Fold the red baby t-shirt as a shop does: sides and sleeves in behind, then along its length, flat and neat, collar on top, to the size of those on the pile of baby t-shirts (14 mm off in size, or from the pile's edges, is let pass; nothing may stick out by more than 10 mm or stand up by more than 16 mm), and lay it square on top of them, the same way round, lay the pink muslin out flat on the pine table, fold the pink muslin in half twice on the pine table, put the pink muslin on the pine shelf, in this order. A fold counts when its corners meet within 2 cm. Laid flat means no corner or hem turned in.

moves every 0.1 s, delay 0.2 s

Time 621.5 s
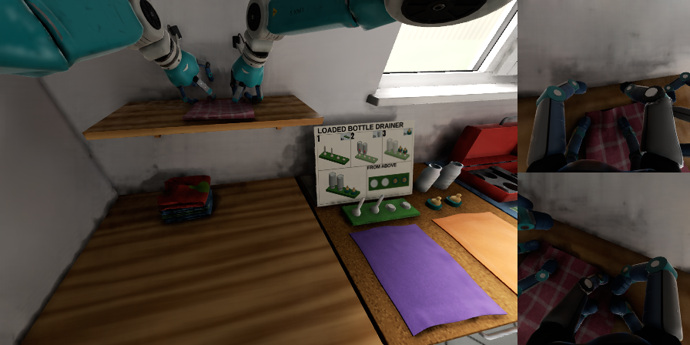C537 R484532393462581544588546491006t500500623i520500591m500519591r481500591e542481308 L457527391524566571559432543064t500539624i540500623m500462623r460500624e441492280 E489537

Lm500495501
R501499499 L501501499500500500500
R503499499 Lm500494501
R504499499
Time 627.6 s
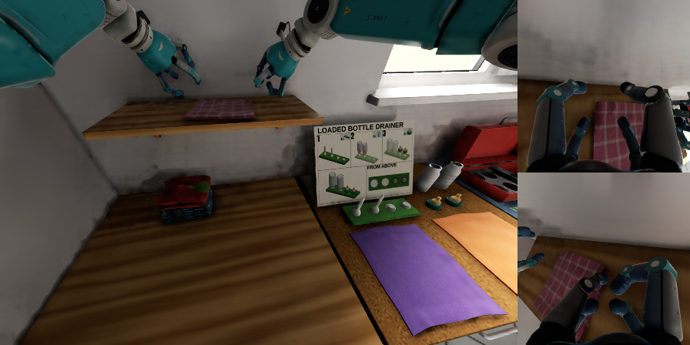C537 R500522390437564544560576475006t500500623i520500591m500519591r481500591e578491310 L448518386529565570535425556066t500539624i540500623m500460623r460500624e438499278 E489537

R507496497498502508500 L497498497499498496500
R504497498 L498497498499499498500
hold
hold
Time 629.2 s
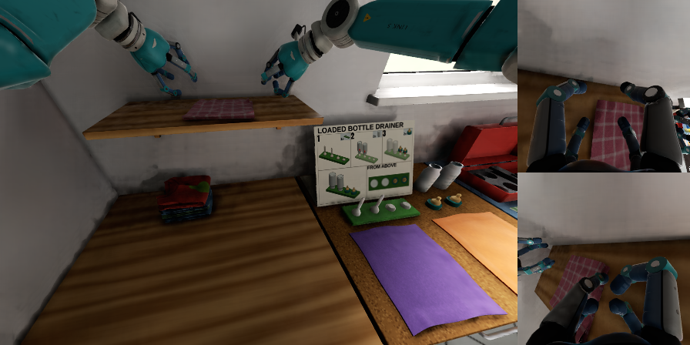C537 R504521389430556544547583470006t500500623i520500591m500519591r481500591e585495308 L446518385530565570526424559066t500539624i540500623m500460623r460500624e437500277 E489537

R515479474502503499500 L495481469503500502500t500517500i516500500m500484500r484500500
R517478469502504499500 L493481462504500502500t500521500i523500500m500477500r477500500
R517481467503505500500 L493484459505499502500t500526499i526500499m500474499r474500499
R517484467504505500500 L493488459506499502500t500519499i519500499m500481499r481500499
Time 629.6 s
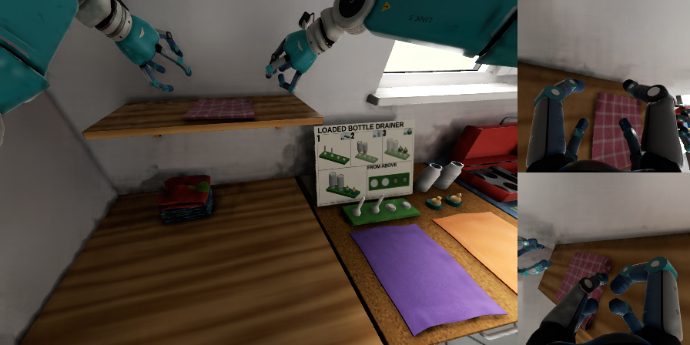C537 R508514383432556548547583470006t500500623i520500591m500519591r481500591e594495305 L444512376529563572527422557080t500547624i546500623m500454623r454500624e440508273 E489537

R518486466504506500500 L493490458507499501500t500510499e498531474
R518488465504506500500 L493491457507499501500e492531473
R517490465503505500500 L493493456507499502500e493528472
R518491464503505500500 L493494456507499502500e496526471
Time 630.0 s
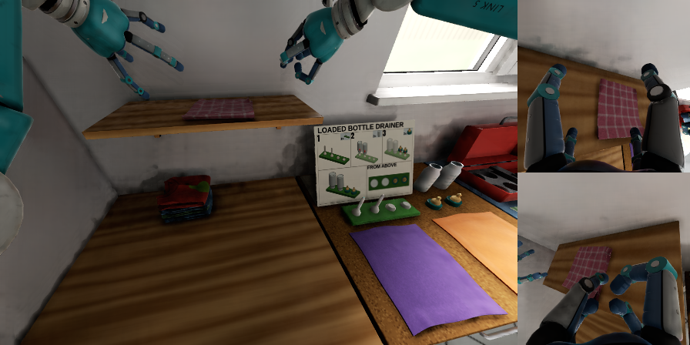C537 R516508369437553556545584471006t500500623i520500591m500519591r481500591e608495299 L441506359526557578528418550126t500573623i572500623m500428623r428500623e442521263 E489537

R519492464504505500500 L494494458508499502500e496524470
R518494464504505500500 L494496459507498501500e495523470
R516495466503504499500 L494497461507498501500e498520471
R513496471503504499500 L495497467506499501500e501515474
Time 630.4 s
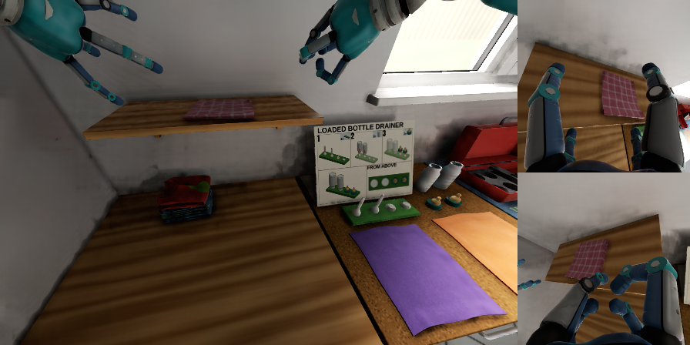C537 R524505355442550564543586472006t500500623i520500591m500519591r481500591e619497291 L438504341523548584530414541126t500573623i573500623m500427623r427500623e440532251 E489537

R510497479502503500500 L498497476504499501500e502510481
R507498487501502500500 L499498485502499501500
hold
R500498499
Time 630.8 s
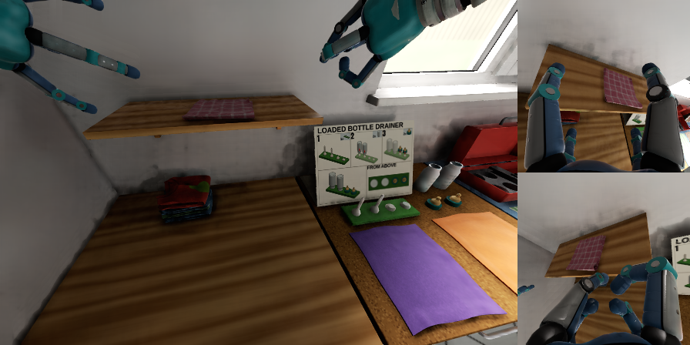C537 R530503343446547570542587474006t500500623i520500591m500519591r481500591e625498284 L436503327520541589530411535126t500573623i573500623m500427623r427500623e440539240 E489537

hold
hold
Rt500496502i500500504m500501504r499500504
Rt500478507i508500518m500508518r492500518
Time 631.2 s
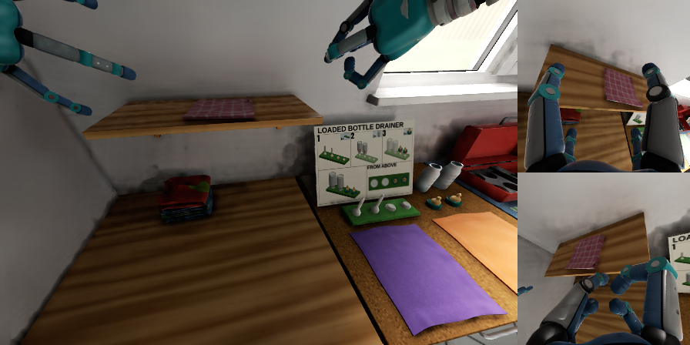C537 R531503342446547570542587474006t500500623i520500591m500519591r481500591e626498283 L436503326519541589531411534126t500573623i573500623m500427623r427500623e440540239 E489537

Rt500458508i528500531m500528531r471500531
Rt500444501i542500527m500542527r457500527
Rt500453495i544500513m500544513r456500513
Rt500467492m500529502
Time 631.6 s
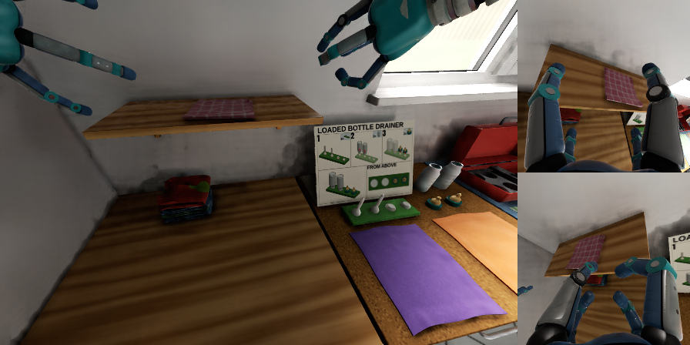C537 R531503342446547570542587474052t500470631i535500617m500535617r465500617e626498283 L436503326519541589531411534126t500573623i573500623m500427623r427500623e440540239 E489537

Ri514500499r486500499
hold
hold
hold
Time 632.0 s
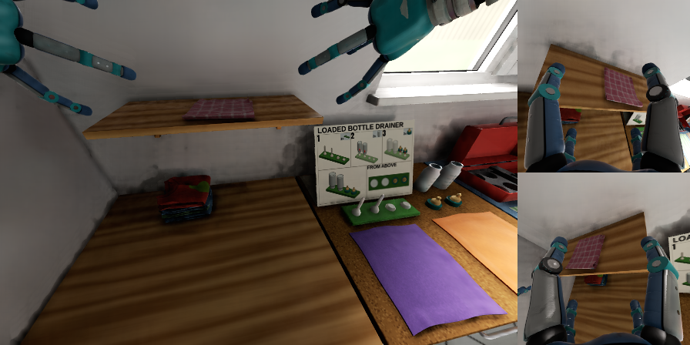C537 R531503342446547570542587474126t500428624i572500623m500572623r428500623e626498283 L436503326519541589531411534126t500573623i573500623m500427623r427500623e440540239 E489537

hold
hold
hold
hold
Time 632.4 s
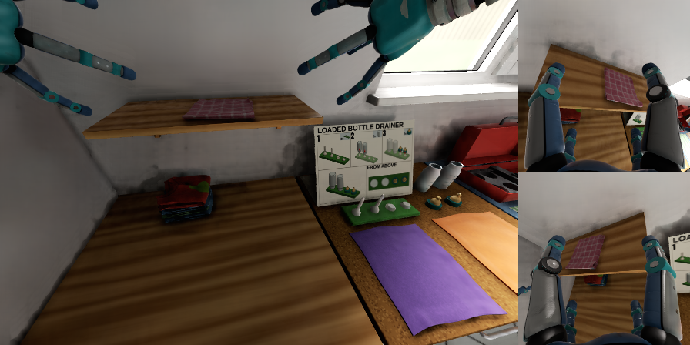C537 R531503342446547570542587474126t500427623i573500623m500572623r427500623e626498283 L436503326519541589531411534126t500573623i573500623m500427623r427500623e440540239 E489537

hold
hold
hold
hold
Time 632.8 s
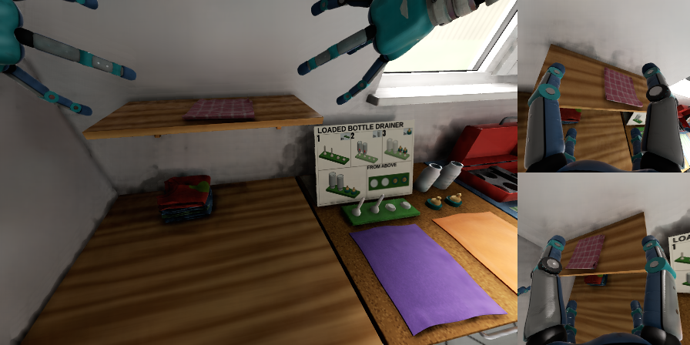C537 R531503342446547570542587474126t500427623i573500623m500572623r427500623e626498283 L436503326519541589531411534126t500573623i573500623m500427623r427500623e440540239 E489537

hold
hold
hold
hold
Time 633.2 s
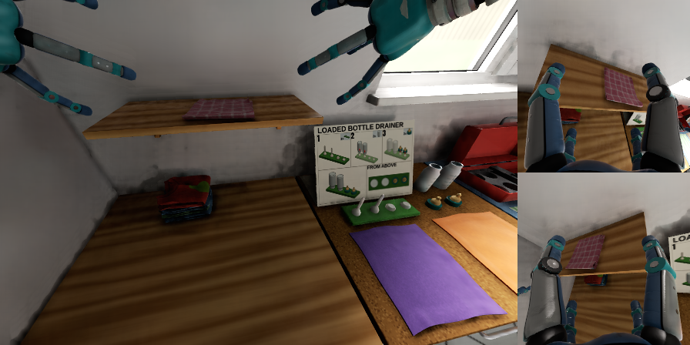C537 R531503342446547570542587474126t500427623i573500623m500572623r427500623e626498283 L436503326519541589531411534126t500573623i573500623m500427623r427500623e440540239 E489537

done
